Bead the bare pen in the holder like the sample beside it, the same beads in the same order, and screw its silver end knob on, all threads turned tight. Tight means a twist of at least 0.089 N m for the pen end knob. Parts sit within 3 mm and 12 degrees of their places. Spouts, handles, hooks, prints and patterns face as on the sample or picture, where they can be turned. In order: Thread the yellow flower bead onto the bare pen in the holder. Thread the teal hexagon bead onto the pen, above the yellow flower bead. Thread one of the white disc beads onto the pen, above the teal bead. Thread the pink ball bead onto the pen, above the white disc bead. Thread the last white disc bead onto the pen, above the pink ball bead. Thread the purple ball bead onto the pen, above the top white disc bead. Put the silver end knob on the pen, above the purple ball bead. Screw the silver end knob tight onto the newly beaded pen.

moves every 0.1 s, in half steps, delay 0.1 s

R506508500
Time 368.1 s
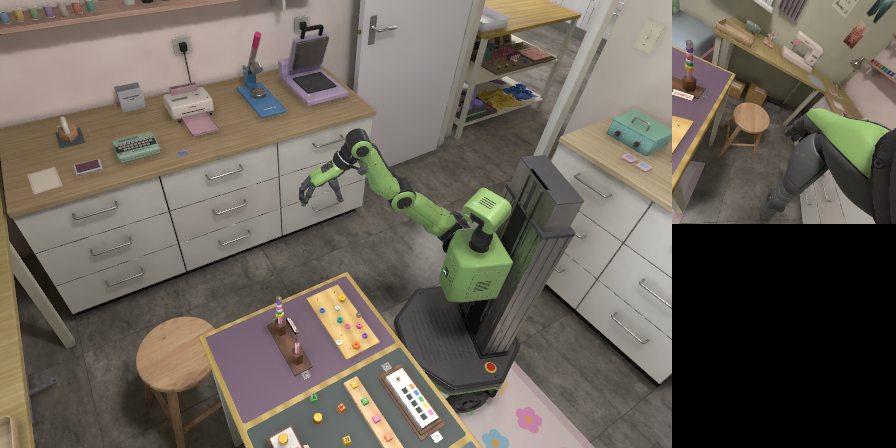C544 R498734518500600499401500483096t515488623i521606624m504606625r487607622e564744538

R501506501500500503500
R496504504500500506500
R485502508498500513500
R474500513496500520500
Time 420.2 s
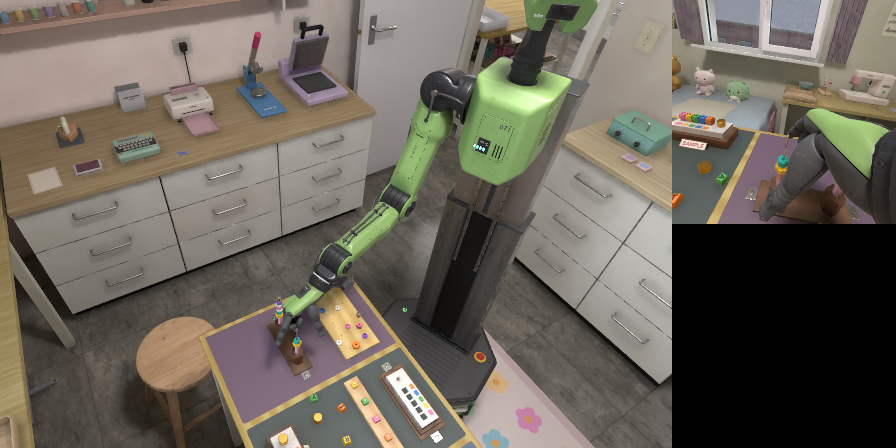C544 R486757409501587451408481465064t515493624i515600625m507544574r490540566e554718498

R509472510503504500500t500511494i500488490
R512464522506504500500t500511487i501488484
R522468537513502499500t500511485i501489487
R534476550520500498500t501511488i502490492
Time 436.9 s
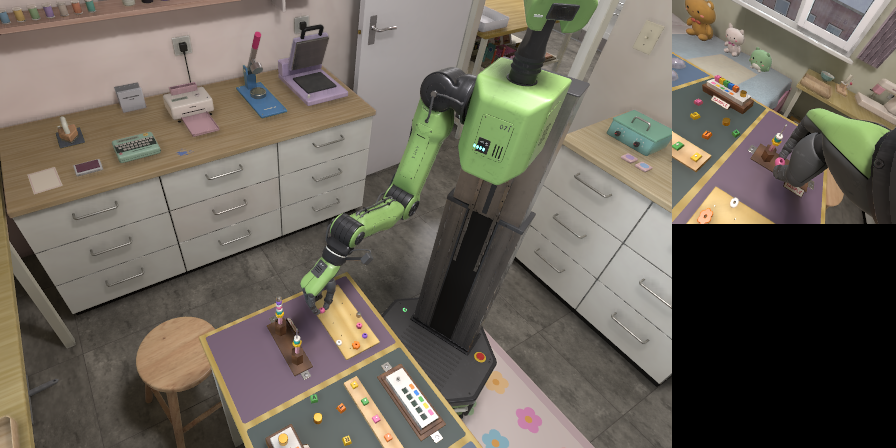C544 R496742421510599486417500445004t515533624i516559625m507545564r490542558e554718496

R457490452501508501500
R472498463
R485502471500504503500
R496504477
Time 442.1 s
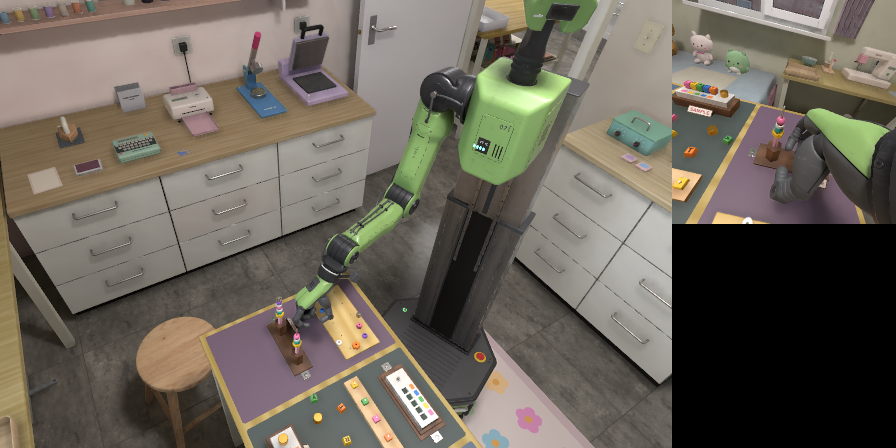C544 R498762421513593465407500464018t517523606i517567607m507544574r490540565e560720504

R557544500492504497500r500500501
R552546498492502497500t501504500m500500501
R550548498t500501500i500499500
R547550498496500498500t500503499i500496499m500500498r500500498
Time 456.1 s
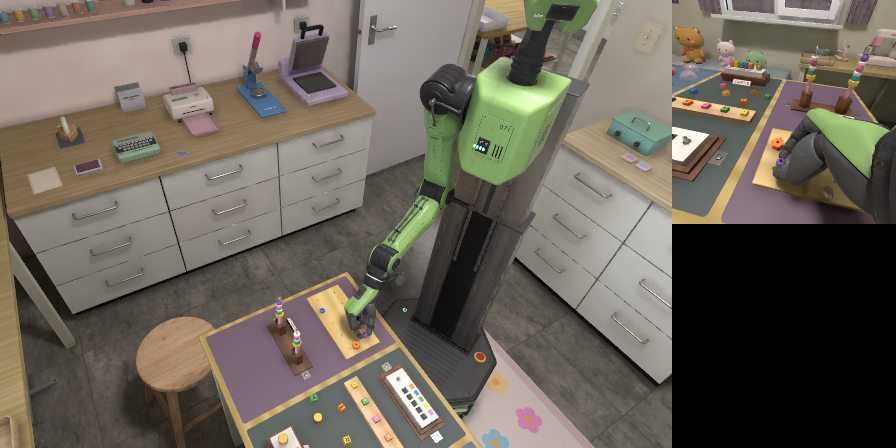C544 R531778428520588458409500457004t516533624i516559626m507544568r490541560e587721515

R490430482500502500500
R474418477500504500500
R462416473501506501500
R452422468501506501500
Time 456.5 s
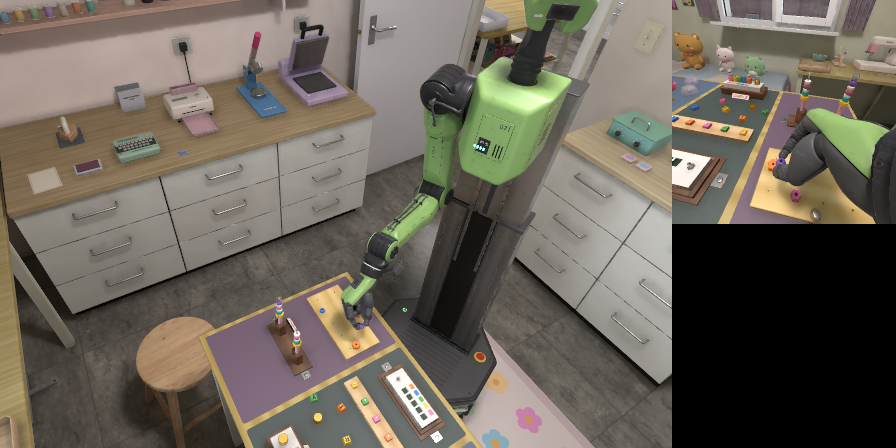C544 R525761426519588457409500459003t516533624i516559626m507544568r490541560e582722513

R444432467501510501500
R437438466500512500500
R430450464501514501500
R423462462501516501500
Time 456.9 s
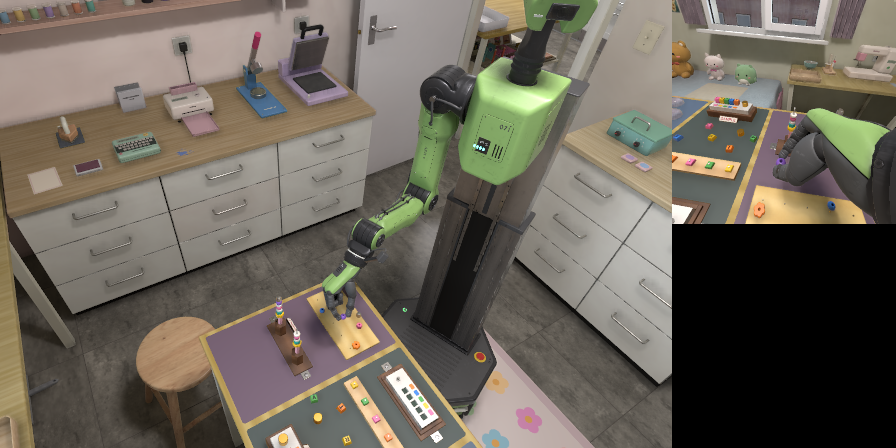C544 R510746421516588456406500466003t516533624i516559626m507544568r490541560e567721506

R425474462501516501500
R437486466501514501500
R455498471501510501500
R471502477501508501500
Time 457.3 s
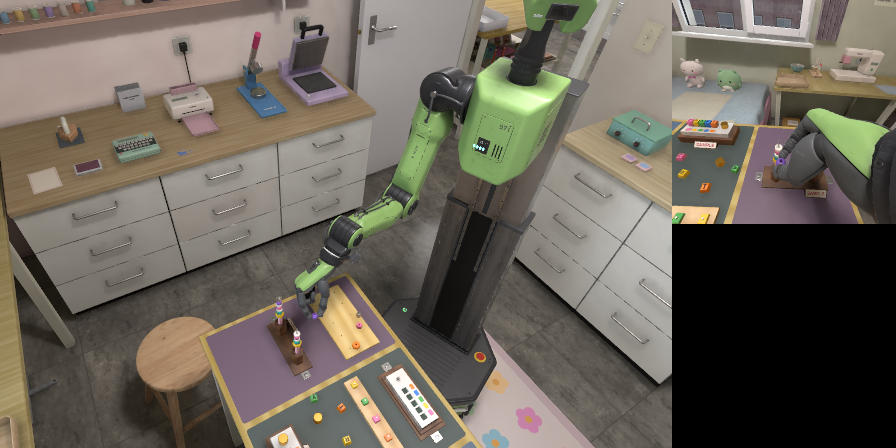C544 R492740416512588455403500475003t516533624i516559626m507544568r490541560e553718499

R487504482
R499504484
R505504485
hold
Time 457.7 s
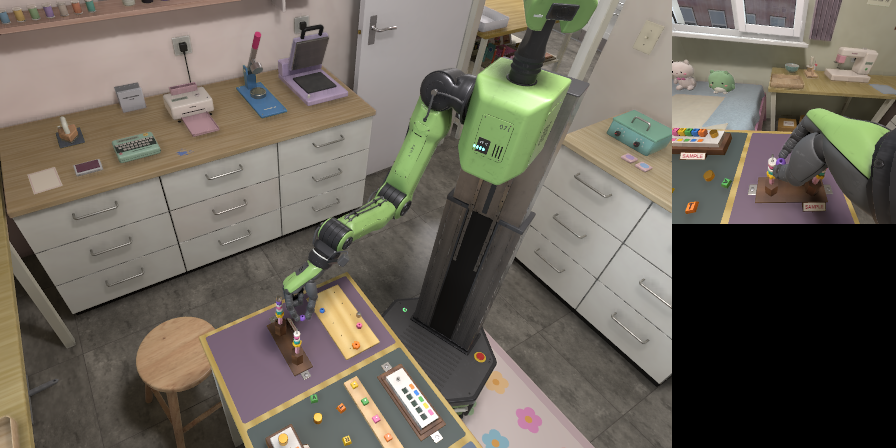C544 R487740415511589455403500478003t516533624i516559626m507544568r490541560e551717497

hold
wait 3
R508506479
R503506470
R502508463500500500500t501505499
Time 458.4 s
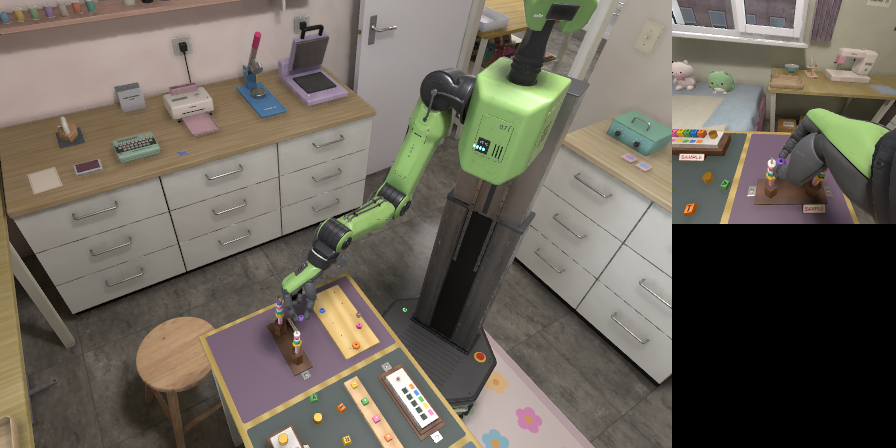C544 R486740414510588455403500478003t516533624i516559626m507544568r490541560e550716496

R502508463
R504508469501500501500
R508510476
R509512481500500503500
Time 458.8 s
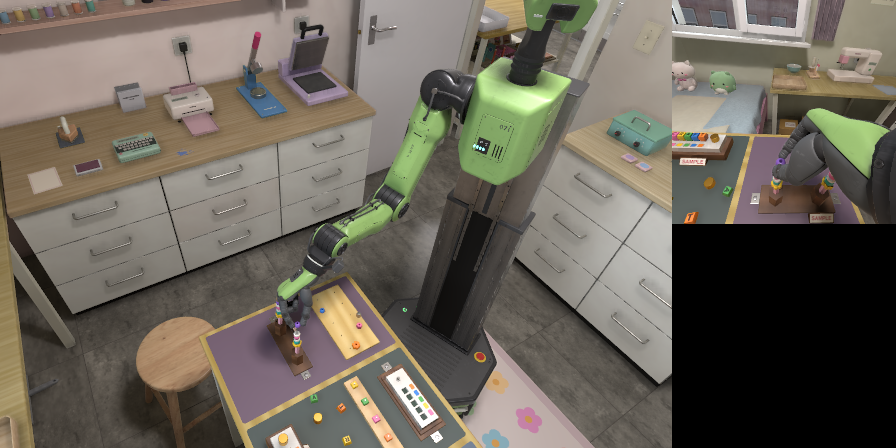C544 R484741410511588455403500477004t516533625i516559626m507544568r490541560e549715493

R511514485
R512520486
R512524486
R512526486
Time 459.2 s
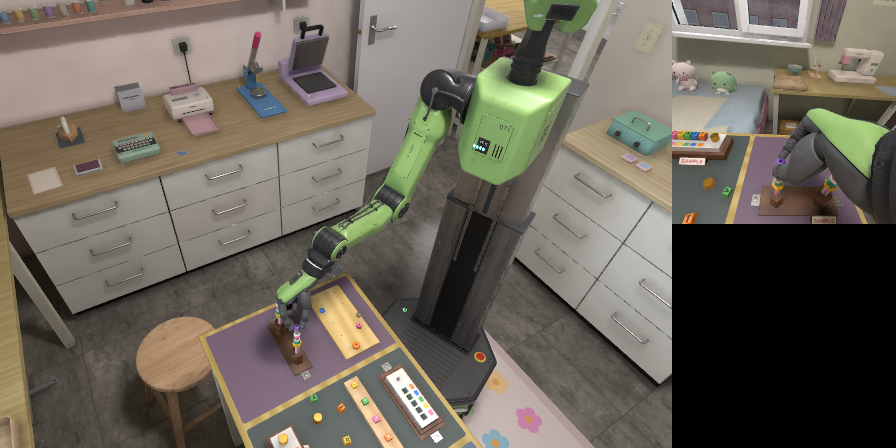C544 R484744409511588454403500476004t516533625i516559626m507544568r490541560e549715493

R512524486
R512516486
hold
hold
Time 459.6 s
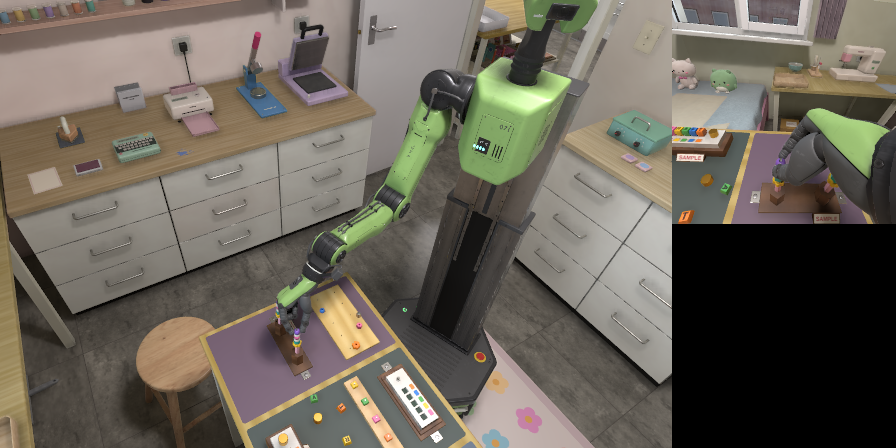C544 R484747409511588454403500476004t516533625i516559626m507544568r490541560e549716493

Rt500503499i500498499
Rt499500500i500499500
Rt500498500i500502500
Rt500497500i500503500
Rt500496500i499504500
Rt500496500i499505500m500500502r500500501
Rt499497500m500499503r500499503
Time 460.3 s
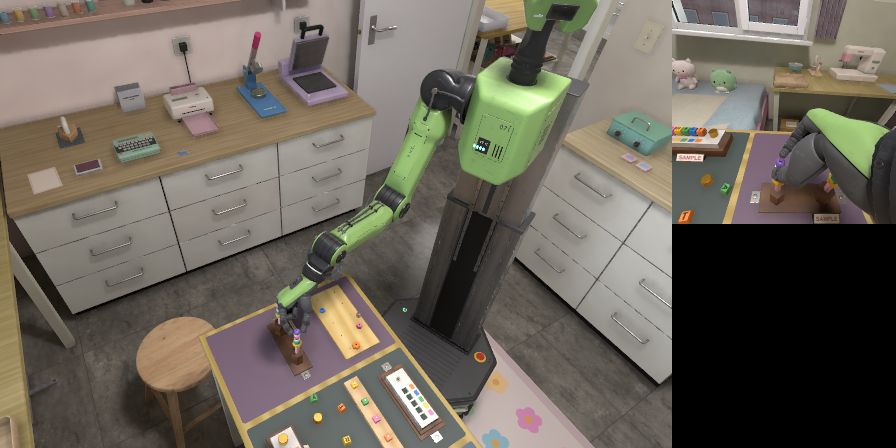C544 R484747409511588454403500476010t516529625i515564626m507544568r490541561e549716493

Rm500499504r500499504
Rt499500500m500499503r500499504
Rm500500502
Rm500500502
Rr500500501
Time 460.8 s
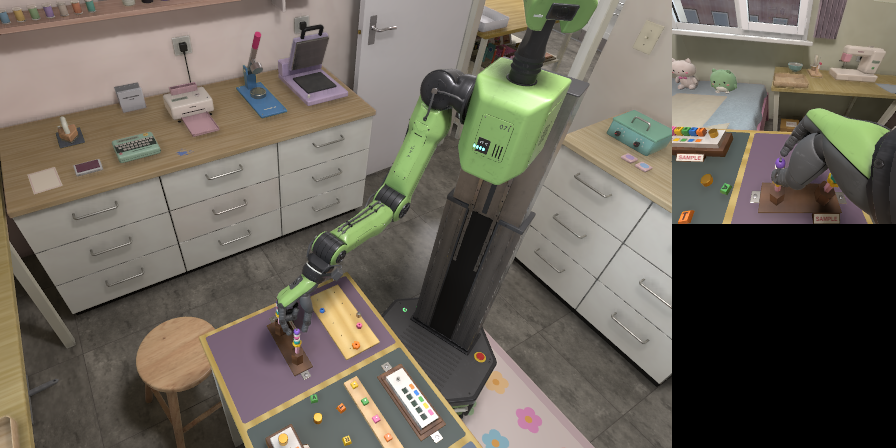C544 R484747409511588454403500476012t515528625i515566626m507543573r490540565e549716493

R512504492
R514502504503504500500
R523504520
R536510534506500503500
R554516545508496503500
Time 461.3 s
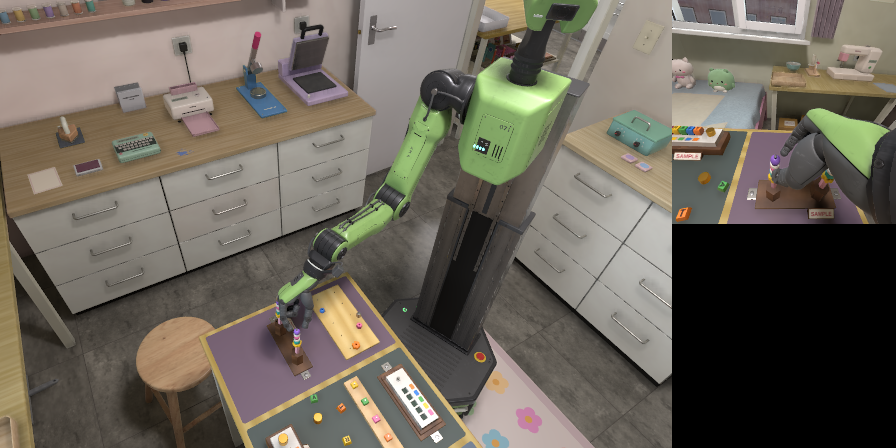C544 R486747414510589455403500477012t515528625i515566626m507543574r490540566e552718499

R574524552511492503500
R584534551511488503500
R590540546511484503500
R590544540511484503500
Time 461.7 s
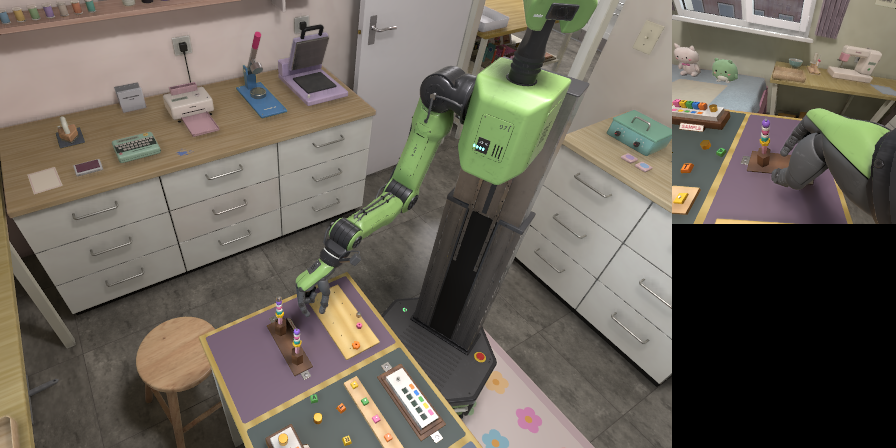C544 R499752429512592463405500470012t515528625i515566626m507543574r490540566e563721513

R589550539508484503500
R587556534508484503500
R586560533507484502500
R578560527506488503500
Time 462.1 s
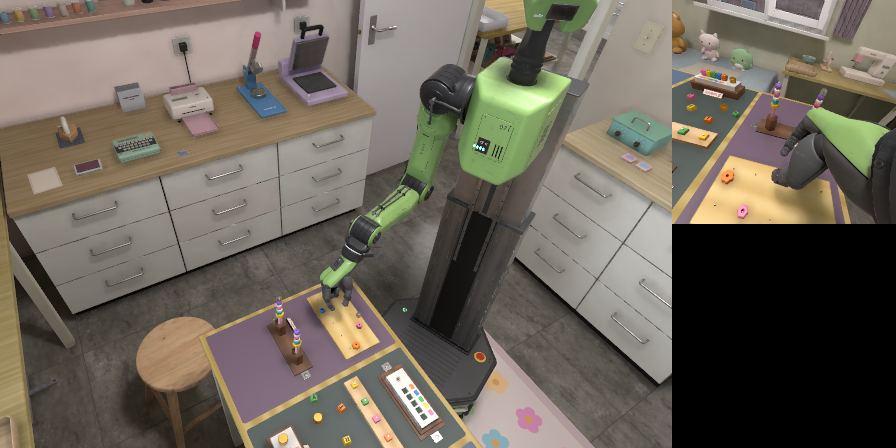C544 R516763440514594470410500457012t515528625i515566626m507543574r490540566e577722524

R566556519504490502500
R550546511
R538534503501498501500
R528522499
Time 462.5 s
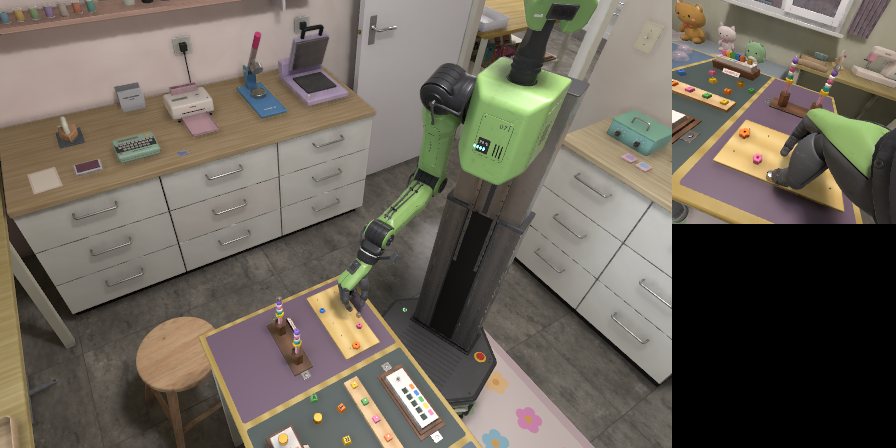C544 R527773447515595473412500452012t515528625i515566626m507543574r490540566e586720529

R520514495
R515508492503500500500
hold
hold
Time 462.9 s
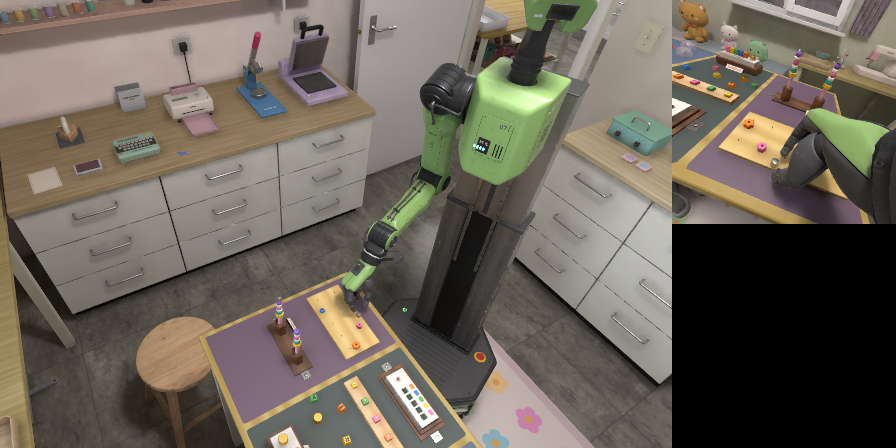C544 R528775448515595473413500451012t515528625i515566626m507543574r490540566e586720530

hold
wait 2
R509508481
R507512475
R507518475500500500500
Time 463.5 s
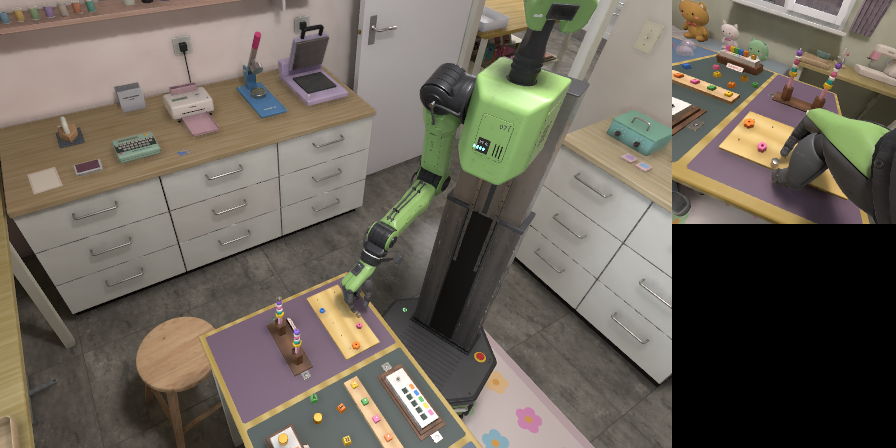C544 R528776447515595473413500451012t515528625i515566626m507543574r490540566e586720528

R508524479
R509522483
R511518488
R512512489501500501500
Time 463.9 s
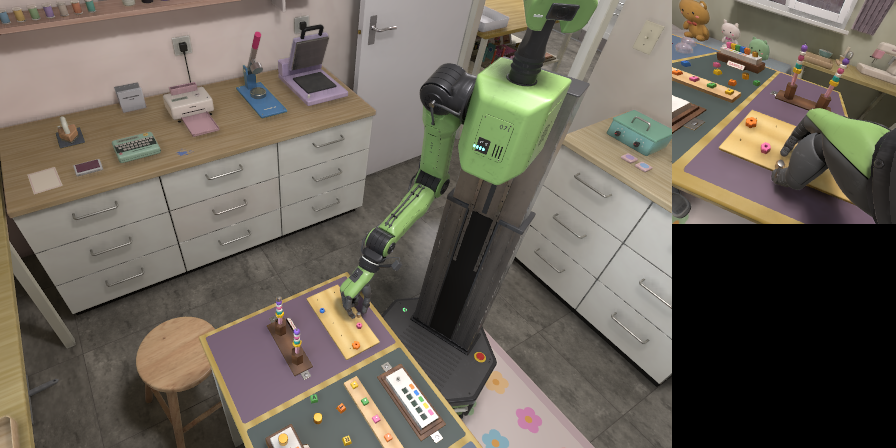C544 R528780445516595473413500451012t515528625i515566626m507543574r490540566e585721526

hold
hold
Rt500506500i500495500
hold
Rt500506500i501494500
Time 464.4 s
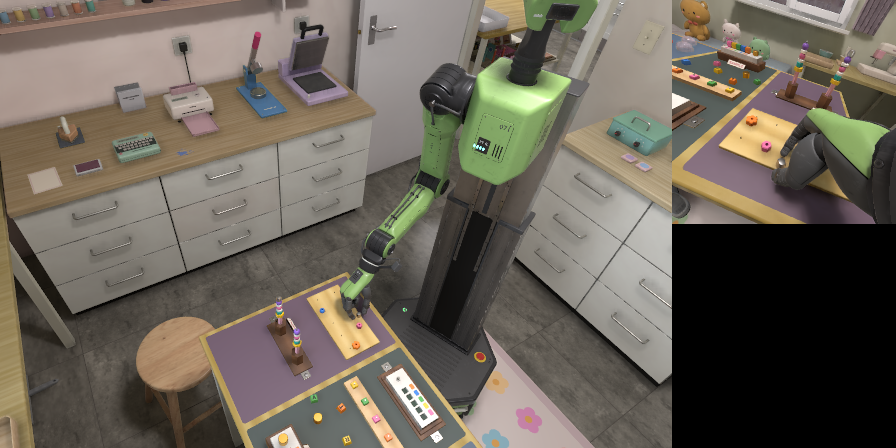C544 R528780445515595473413500450009t515530625i515564626m507543574r490540566e585721526

Rt500506500i501494500
Rt500506500i501494500
Rt500503499i500496499
Rt500507497i501492497m500500498r500501498
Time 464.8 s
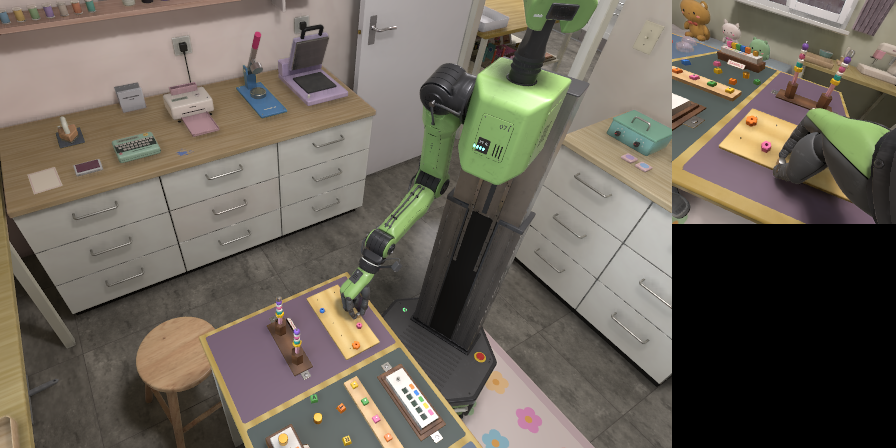C544 R528780445515595473413500450002t515535626i516561627m507543574r490540566e585721526

Rt500508497i501491497m500500497r500500497
Rt501510497i502491497m500500497
Rm500500497r500500497
Rm500500497r500500497
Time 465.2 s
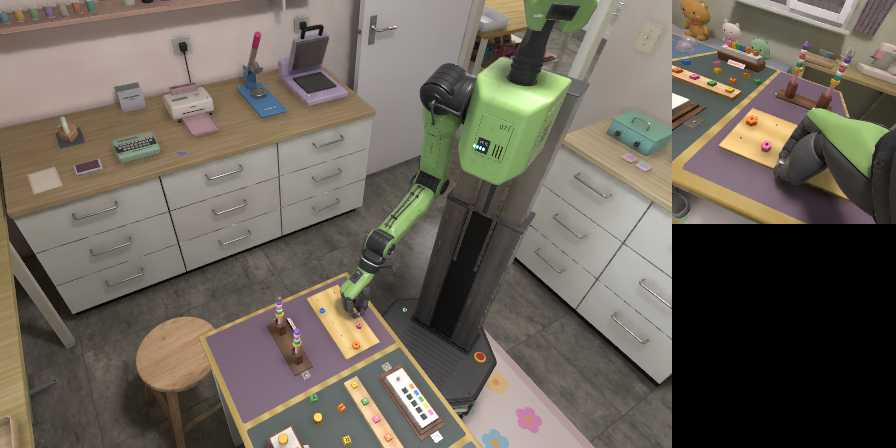C544 R528780445515595473413500450002t515535625i516559626m507543571r490540563e585721526

hold
Rm500500497r500500497
R511502488
R511492488m500500497r500501498
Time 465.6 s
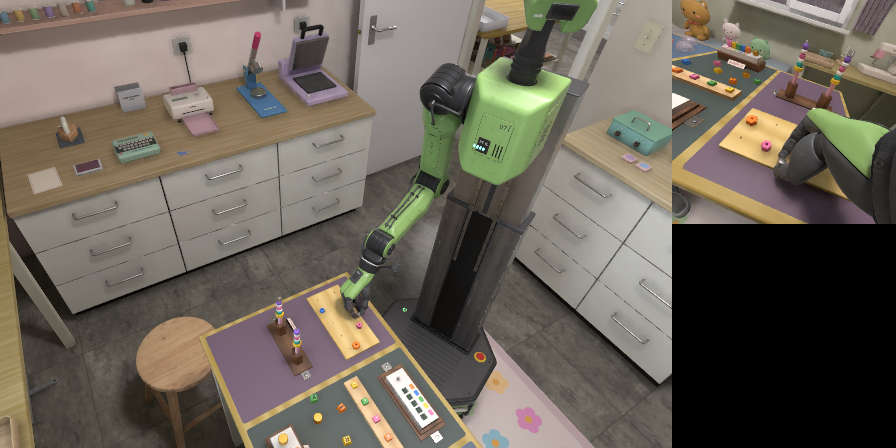C544 R528780445516595473413500450002t515535625i516559626m507543568r490540560e585721526

R508480488
R505462485
R500444482m500501499r500501499
R489430473500502500500
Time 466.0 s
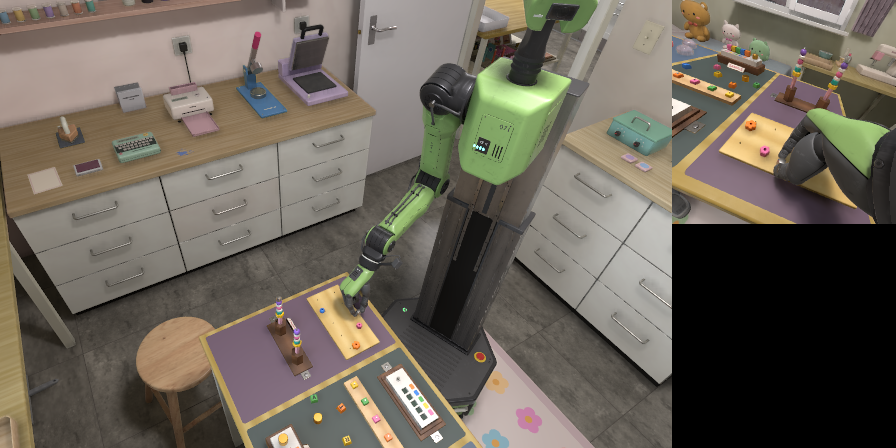C544 R527773444515595473413500450002t515535625i516559626m507543566r490541558e585721527

R479424465500504500500
R471426456500504500500
R463432450501506501500
R456440445501506501500
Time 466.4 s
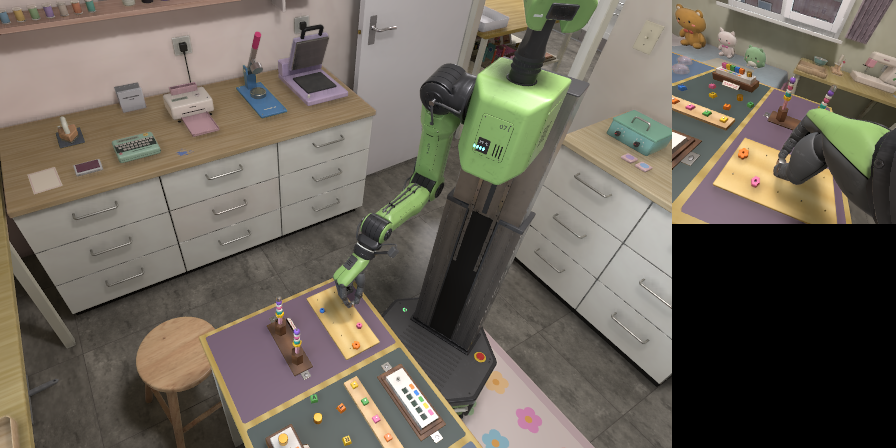C544 R519757439515595473412500453002t515535625i516559626m507544565r490542558e576722520

R453448442501508501500
R449456441501508501500
R447462438501508501500
R443472433501508501500
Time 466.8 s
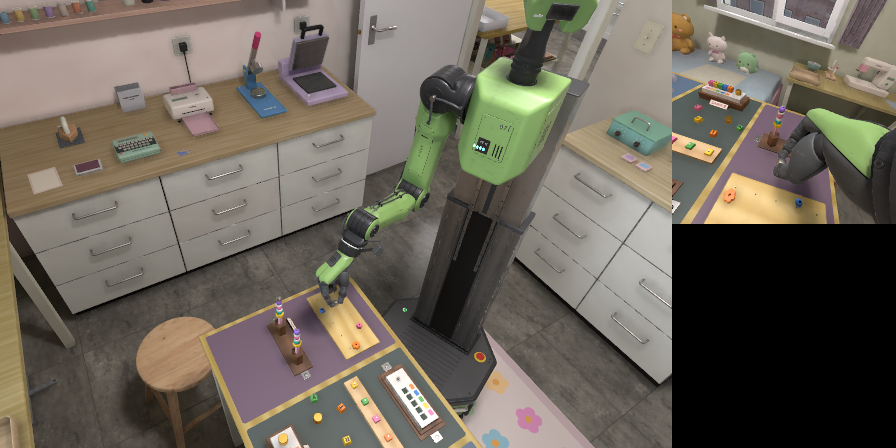C544 R506745429513595472410500457002t515535625i516559626m507544565r490542557e562721507

R443480433501508501500t502510498i500492498
R449490441501506501500
R459496448501506501500
R474502459
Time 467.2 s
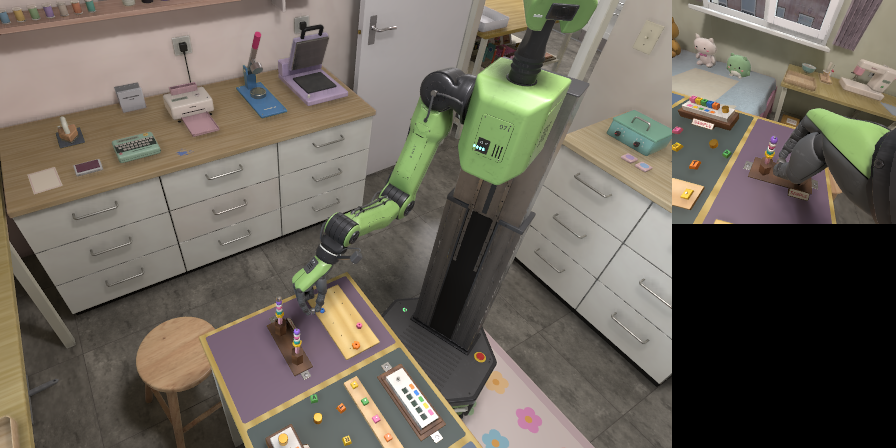C544 R491740418512595472408500461002t516536625i515560626m507544565r490542557e550716495

R487504468
R498504477499502501500
R505502482
hold
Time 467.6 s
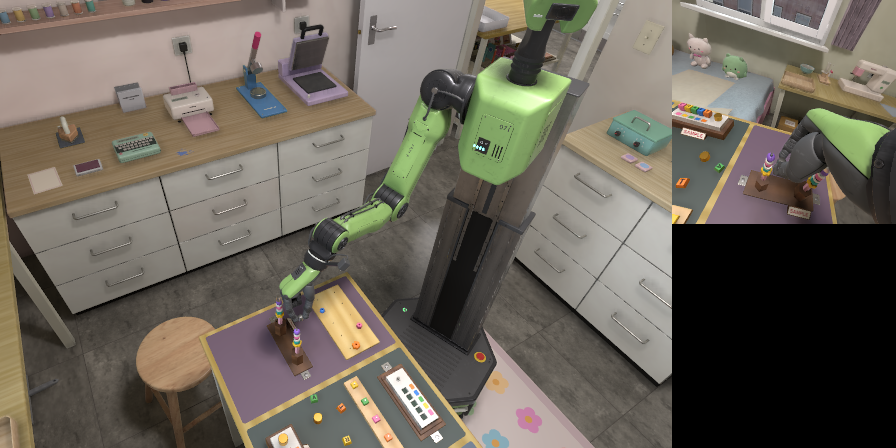C544 R486740415511595471407500463002t516536625i515561626m507544565r490542557e548715493

hold
R512506486
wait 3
R510504478
R507506469501498501500
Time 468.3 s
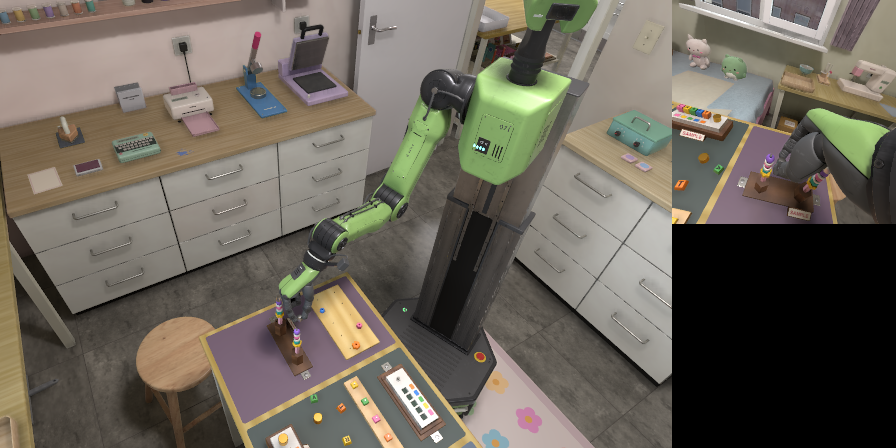C544 R486740415511595471407500463002t516536625i515561626m507544565r490542557e548715492

R506506462t500508497i501490497
R508508461500498500500
R509508468
R510510475501498501500
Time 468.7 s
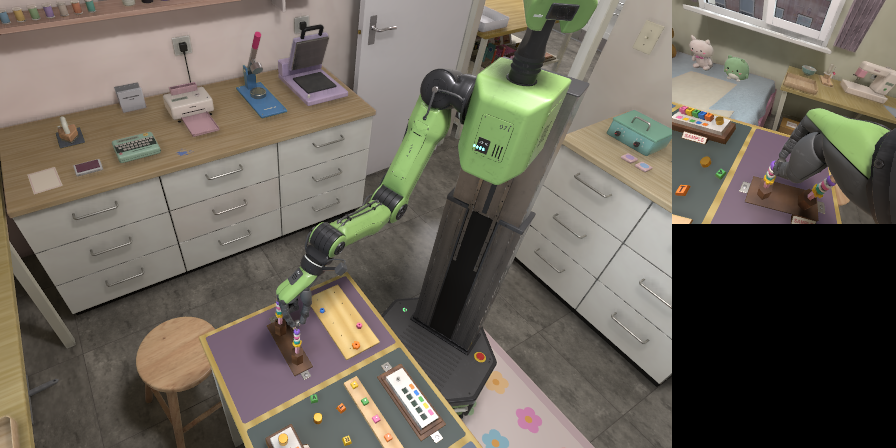C544 R485741410512595471408500461002t516536625i515560626m507544565r490542557e547713488

R511512482
R512514486
R512514486
R512512486
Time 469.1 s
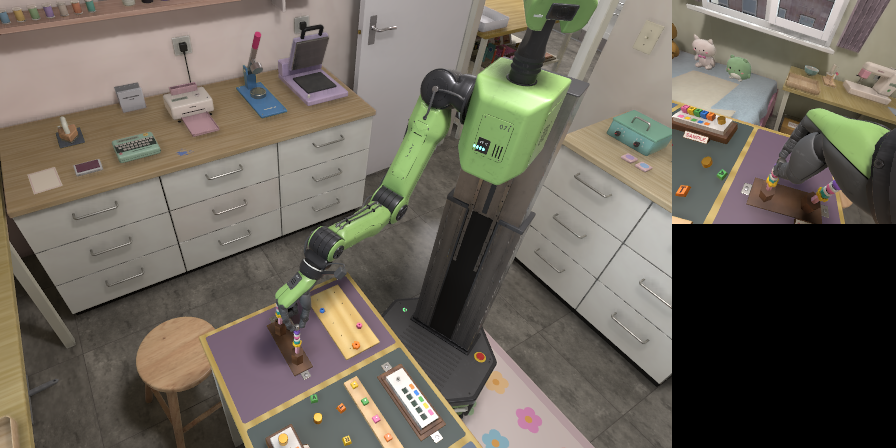C544 R485743409512595472408500460002t516535625i515560626m507544565r490542557e547713488

hold
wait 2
Rt500507498i501493498
Rt500496501i500506501m499497509
Rt499477503i501520503m498508539r500499502
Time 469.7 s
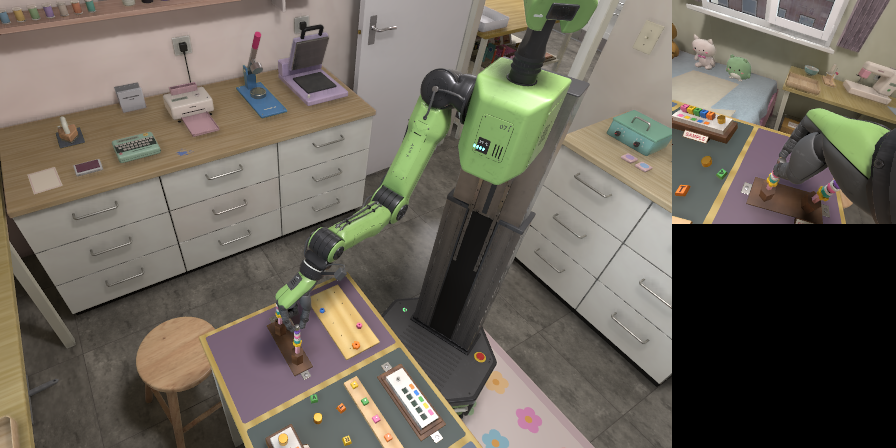C544 R485743409512595472408499460002t515535625i515560626m507544565r490542557e547713488

Rt499467502i504538500m498539557r500499505
Rt500463499i507535498m499556549r500498507
Rt500471495i505520497m501551523r500499506
Ri505512497r500500504
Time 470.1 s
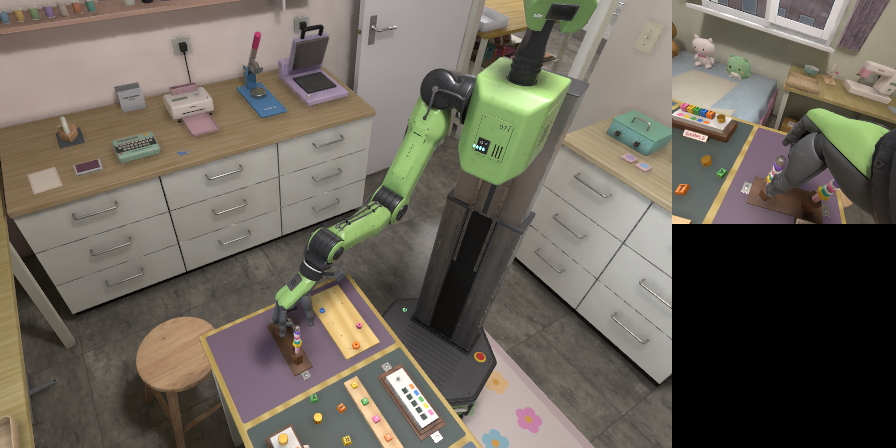C544 R485743409512595472408500460075t515501626i520598627m505584625r490540563e547713488

Rm501515499r500500502
Rt500497499
hold
hold
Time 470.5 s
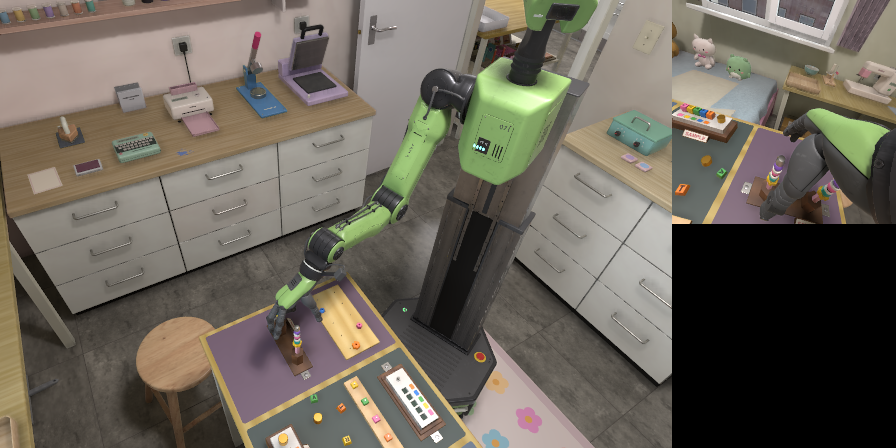C544 R485743409512595472408500460096t515488623i524605624m506606625r490540566e547713488

hold
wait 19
R512504481518480508500t500512502i500493501m500493500
R512502478535456515500t500517502i500488501m500488500
R514500474549436518500t500516501i500487500m500488500
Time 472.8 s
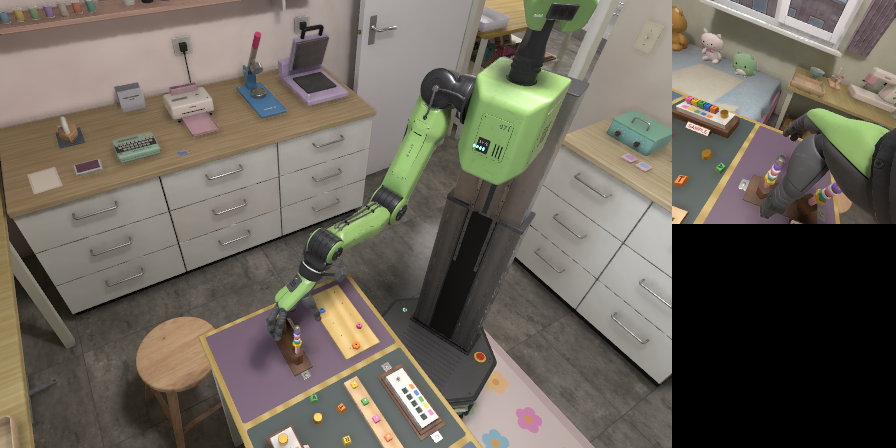C544 R485743409510598486416501446087t515497625i524598626m506600625r490540566e545711485

R514502474556424517500t500511500i500489500m500488500
R517502474556416511500t500511500i500489500m500488500
R517504477555412507500t500514500i500487500m500488500
R517504477551410503500t500514500i500488500m500488500
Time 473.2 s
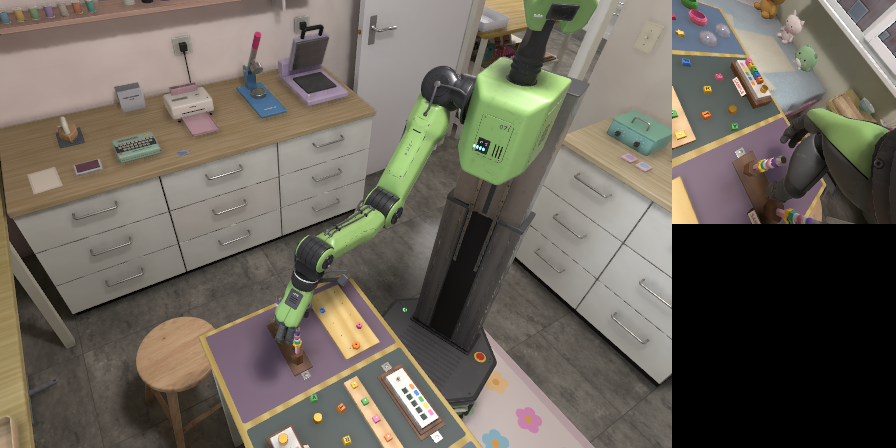C544 R485743409496596529461525411056t515513625i524583625m506585625r490540566e539701471

R518504478547408498500t500510500i500488500m501488500
R518504481541406495500t500509500i500488500m501488500
R518506484536404495500t500508500i500489500m500488500
R521506487526402496500t500502499i500498499m500499499
